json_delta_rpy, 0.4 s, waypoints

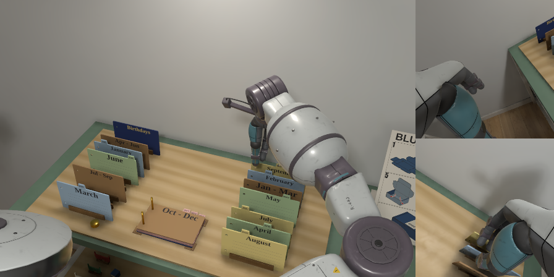R 798 -346 177, -22 4 -97, 96 -14 -22, 14, tips 22 41 154, 34 75 154, 9 75 154. L 631 493 243, 0 0 -100, -100 0 0, 119, tips 21 13 152, 30 -130 154, 6 -130 154. Base. Camera -190 -407 985, 78 16 -61, 21 -98 1

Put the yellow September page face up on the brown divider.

{"right": {"position": {"x": 26.3, "y": -90.1, "z": -1.9}, "rotation": {"roll": -2.4, "pitch": -13.5, "yaw": 0.2}, "middle": {"middle_x": 0.0, "middle_y": 0.6, "middle_z": 0.0}}, "left": {"position": {"x": 0.2, "y": 0.1, "z": -0.6}, "rotation": {"roll": 0.1, "pitch": 0.1, "yaw": 0.0}}}
